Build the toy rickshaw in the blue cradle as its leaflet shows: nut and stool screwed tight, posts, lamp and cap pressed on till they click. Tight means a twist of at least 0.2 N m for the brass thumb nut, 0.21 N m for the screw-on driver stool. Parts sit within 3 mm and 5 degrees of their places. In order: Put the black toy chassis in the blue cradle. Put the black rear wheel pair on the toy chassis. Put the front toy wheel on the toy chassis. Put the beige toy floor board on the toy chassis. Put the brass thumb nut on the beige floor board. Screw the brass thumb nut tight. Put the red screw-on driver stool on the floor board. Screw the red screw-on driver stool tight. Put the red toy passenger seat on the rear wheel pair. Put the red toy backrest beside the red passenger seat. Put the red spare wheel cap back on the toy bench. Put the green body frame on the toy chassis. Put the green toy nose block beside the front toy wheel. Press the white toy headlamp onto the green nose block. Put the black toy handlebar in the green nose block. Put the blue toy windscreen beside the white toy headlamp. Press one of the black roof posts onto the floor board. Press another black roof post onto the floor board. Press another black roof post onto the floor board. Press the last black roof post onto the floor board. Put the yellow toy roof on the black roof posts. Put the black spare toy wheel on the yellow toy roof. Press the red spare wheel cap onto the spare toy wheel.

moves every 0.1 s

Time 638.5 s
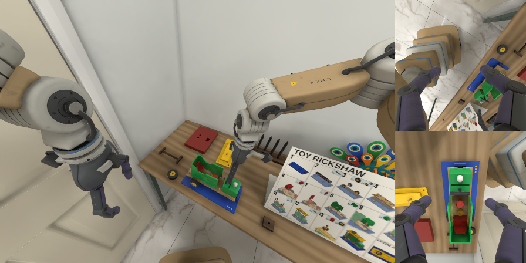C542 R536613320501600500444500417087t500444646i500548647e582519305 L453580287500600500498500600065t500542646i500460647e402497273 E493541

Rt500508500i500495500
Rt500508500i500497500
Rt500508500i500498500 B506496496
Rt500498500i500495500 B515489489
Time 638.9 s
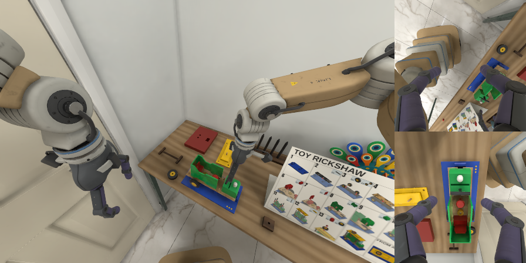C541 R536612320501600500444501417072t500455646i500543647e583519306 L454580287501600501498500600065t500542646i500460647e402497274 E493541

Rt500501500i500490499 B525481482
R503501502t500502500i500499500 B532476477
Ri500503500 B535473473
Rt500501500i500503501 B536472473
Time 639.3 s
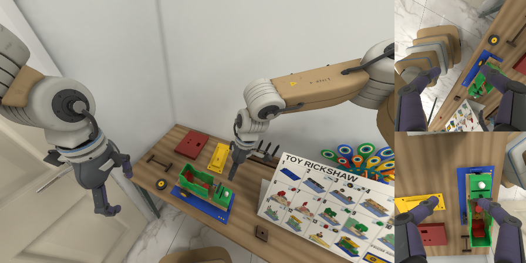C542 R536613320501600500444500417066t500456646i500539646e582519305 L454581287500600500498500600065t500542646i500460647e402497273 E493541

Rt500502500i500503500 B535473475
B529478479
B520485485
hold
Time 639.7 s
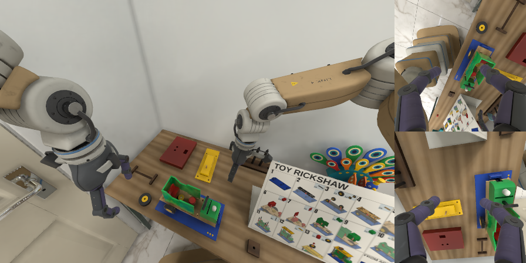C542 R536613319500600500444500417067t500458646i500541647e581519304 L453580286500600500498500600065t500542646i500460647e401497272 E493541

hold
hold
hold
hold
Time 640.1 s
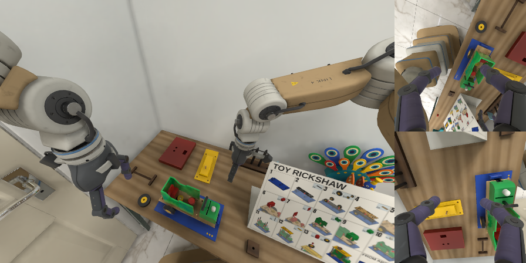C541 R536612320501600500444501417067t500458646i500542647e583519306 L454580287501600501498500600065t500542646i500460647e402497274 E493541

hold
hold
hold
hold
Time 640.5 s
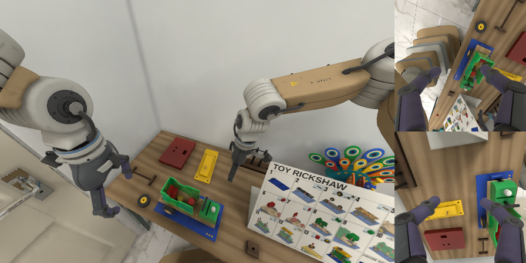C542 R536613320501600500444501417067t500458646i500542647e582519305 L453580287500600500498500600065t500542646i500460647e401497273 E493541

hold
hold
R505492501
R511483503
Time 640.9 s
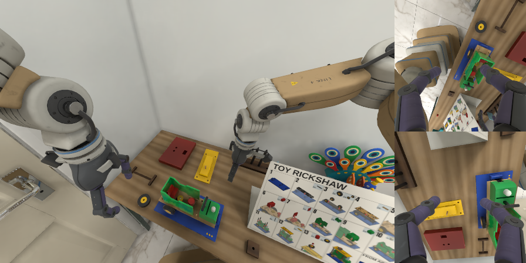C542 R537612320501600500444501417067t500458646i500542647e583519305 L453580287500600500498500600065t500542646i500460647e402497273 E493541

R519469506
R526460508
R532455511e521470479
R536458513500499499500e518470477
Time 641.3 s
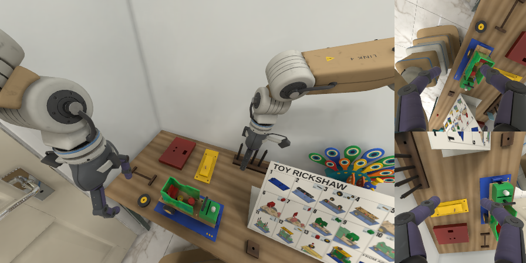C542 R547597324500600501444501417067t500458646i500542646e592510298 L453580287500600500498500600065t500542646i500460647e401497273 E493541

R541467516501497499500
R547478518502496499500
R553489520503495498500
R556497521504494497500
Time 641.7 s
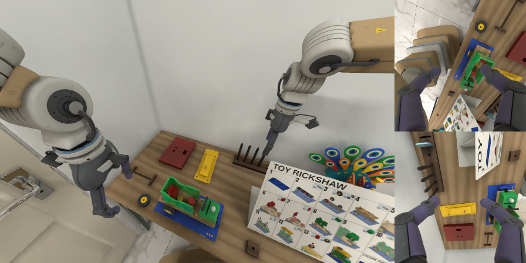C542 R565587331501600503449503414067t500458646i500542646e601505290 L453580287500600500498500600065t500542646i500460647e401497273 E493541

R556503520504494497500
R552509519504495497500e516508494
R543521516503496498500e514516500
R533535512e511522505
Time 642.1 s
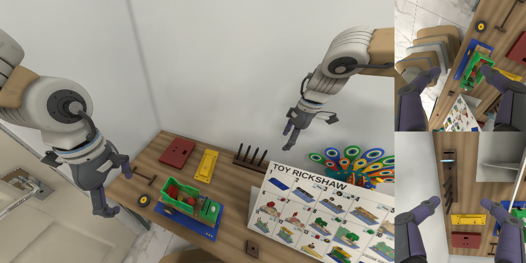C542 R586592339503600507455507411067t500458646i500542646e609509287 L453580287500600500498500600065t500542646i500460647e401497273 E493541

R525548509e509531510
R520554508e509539511
R518557507501500499500e509546511
R518557506e506544509
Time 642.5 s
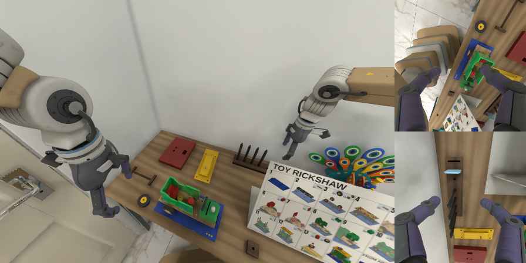C542 R596613343503600507456507410067t500458646i500542646e613524291 L453580287500600500498500600065t500542646i500460647e401497273 E493541

R518557505e502540508
R516552505e497536508
R512539504
R507526502
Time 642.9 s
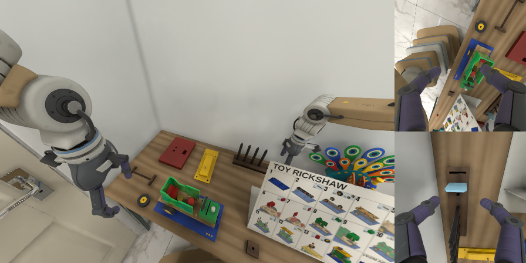C542 R603634345503600507456507410067t500458646i500542646e613537294 L453580287500600500498500600065t500542646i500460647e401497273 E493541

R502512500
R500504499
hold
hold
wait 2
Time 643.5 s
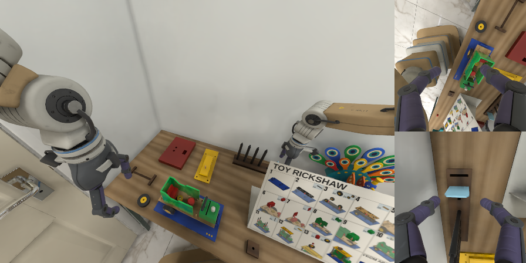C542 R604637345503600508456508411067t500458646i500542646e613540294 L453580287500600500498500600065t500542646i500460647e401497273 E493541

R498498499
hold
hold
R499498499
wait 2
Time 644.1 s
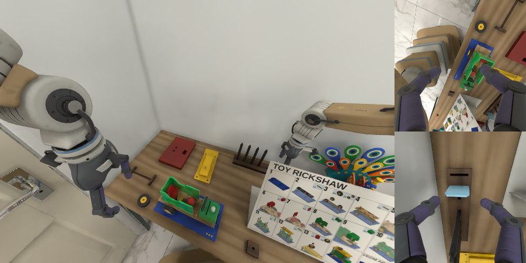C542 R604637346503600508456508411067t500458646i500542646e613540294 L453580287500600500498500600065t500542646i500460647e401497273 E493541

R500503501501499499500i500499500
R500508502501498499500t500501500i500498500
R500514503500497499500t500505499i500493499
R500517504500497500500t500501500i500499500
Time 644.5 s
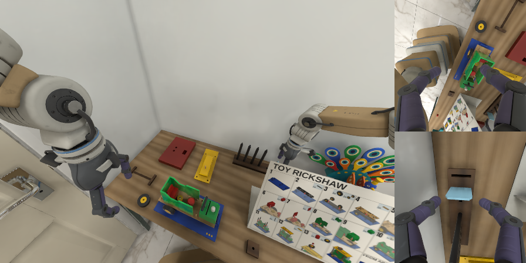C542 R604642347504600508459509409061t500461646i500538646e611542295 L453580287500600500498500600065t500542646i500460647e401497273 E493541

R500517503
R500514501t500498500
R500509500
R500505499i500501500
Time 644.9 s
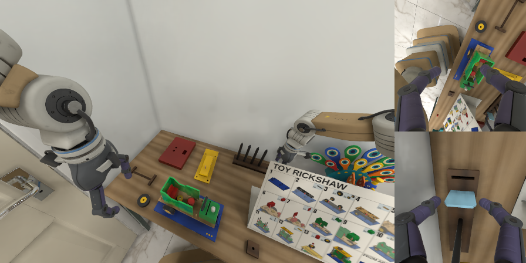C542 R604648348504600508460509409064t500459646i500540646e609546297 L453580287500600500498500600065t500542646i500460647e401497273 E493541

R500502499
hold
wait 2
Rt500505500i500495500
hold
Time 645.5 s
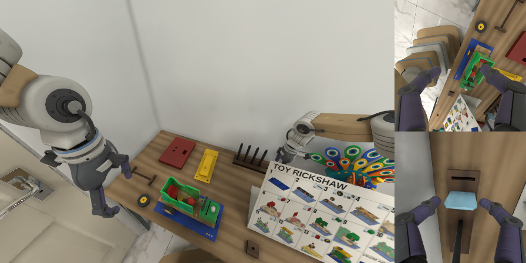C542 R605649348504600508460509409063t500460646i500540646e609547297 L453580287500600500498500600065t500542646i500460647e401497273 E493541

Rt500505500i500495500
Rt500505500i500495500
Rt500505500i500495500
Rt500505500i500495500
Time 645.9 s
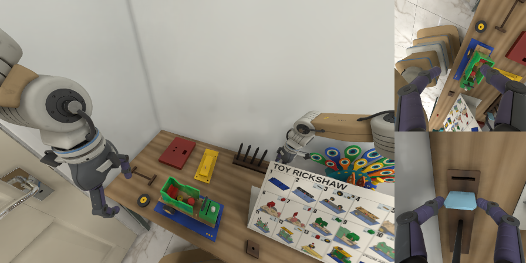C542 R605649348504600508460509409051t500466646i500534647e609547297 L453580287500600500498500600065t500542646i500460647e401497273 E493541

Rt500501500i500499500
Rt500509498i500486497
Rt500518495i500473492
Rt500525492i500464487
hold
Rt500525492i500464487
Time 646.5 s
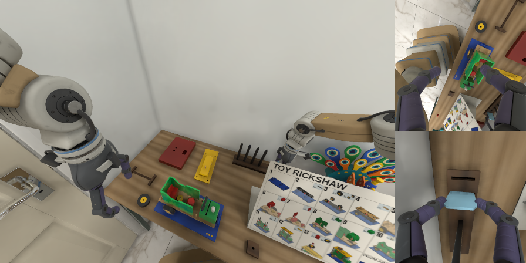C542 R605649348504600508460509409046t500469646i500532646e609547297 L453580287500600500498500600065t500542646i500460647e401497273 E493541

hold
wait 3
R499493499
R499487498
R497476498
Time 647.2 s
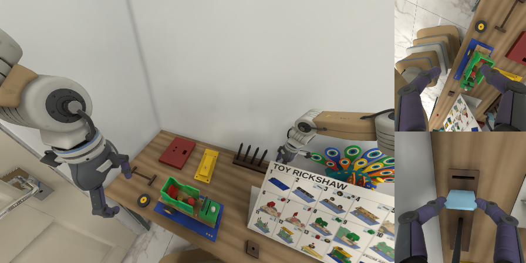C542 R605646348504600508460509409046t500469646i500532646e609546297 L453580287500600500498500600065t500542646i500460647e401497273 E493541

R495466497
R492455495
R490448492
R487443491e503468494
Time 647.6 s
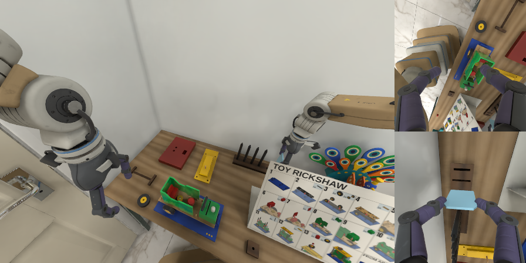C542 R601627346504600509460510409046t500469646i500532646e613536293 L453580287500600500498500600065t500542646i500460647e401497273 E493541

R485441491
R485441491
R485439491e494467495
R485439490e490460493
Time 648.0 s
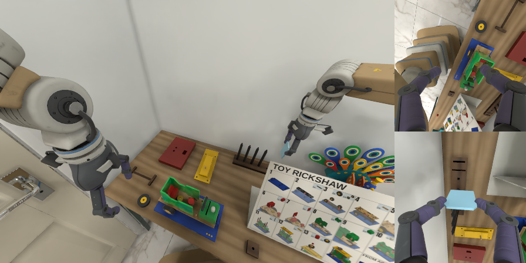C542 R596604343504599509460510409046t500469646i500532646e614523290 L453580287500600500498500600065t500542646i500460647e401497273 E493541

R485440490e486458493
R483442489e482458492
R480446488e480459490
R473456484e481466491
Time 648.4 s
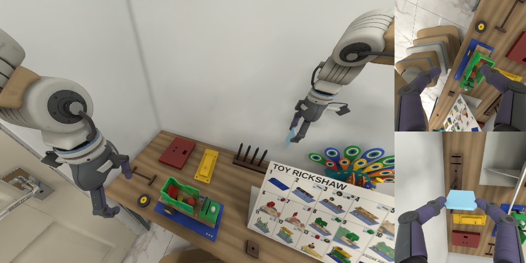C542 R589582340504599509460510409046t500469646i500532646e609506285 L453580287500600500498500600065t500542646i500460647e401497273 E493541

R466470479e482473492
R457484474e484481496
R450493470e484488501
R446498468e483491505
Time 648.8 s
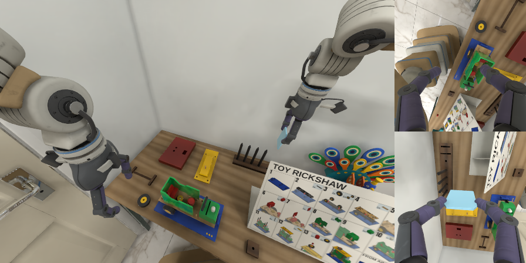C542 R571576330505599509460510409046t500469646i500532646e604498282 L453580287500600500498500600065t500542646i500460647e401497273 E493541

R445500468
R446499468
R446499468
R445499467
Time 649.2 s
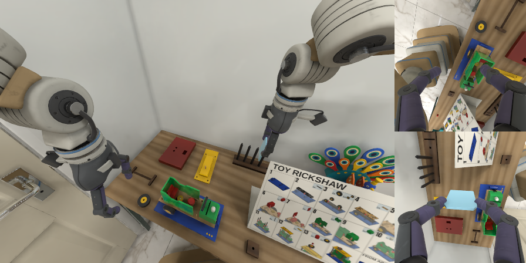C542 R549576318505599509460511409046t500469646i500532646e594494285 L453580287500600500498500600065t500542646i500460647e401497273 E493541

R445500467e463492508
R448502469e461493506
R450506470e460497507
R456518474e461505513
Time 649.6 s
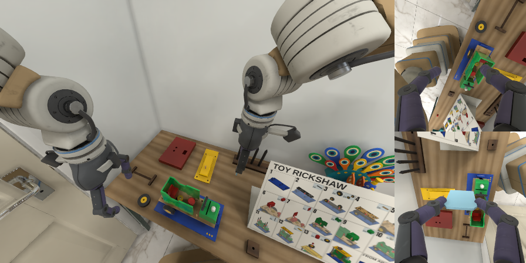C542 R529578306505599509460511409046t500469646i500532646e579491288 L453580287500600500498500600065t500542646i500460647e402497273 E493541

R465530479e465514517
R472543483
R477552485
R480555486
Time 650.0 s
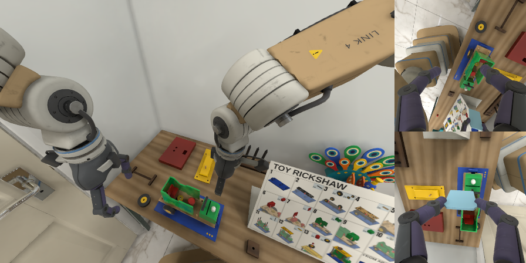C542 R518597300505600508460510409046t500469646i500532646e564499296 L453580287500600500498500600065t500542646i500460647e402497273 E493541

R481554487
R483551488500500501500
R485545490
R490534493
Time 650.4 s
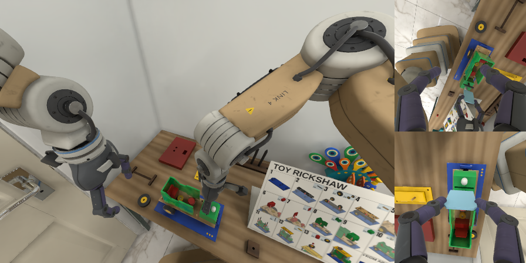C542 R511617296505600508460509409046t500469646i500532646e550514302 L453580287500600500498500600065t500542646i500460647e402497273 E493541

R495520496
R499509498
hold
hold
R501499499
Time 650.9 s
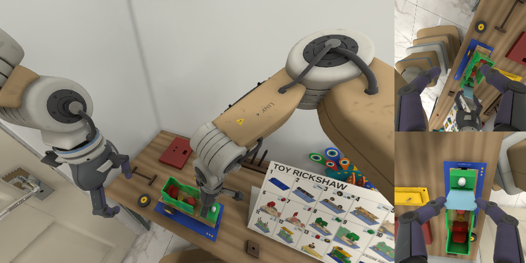C542 R510621296504600508460509409046t500469646i500532646e548518303 L453580287501600500498500600065t500542646i500460647e402497273 E493541

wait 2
R502499499
hold
R502500499
hold
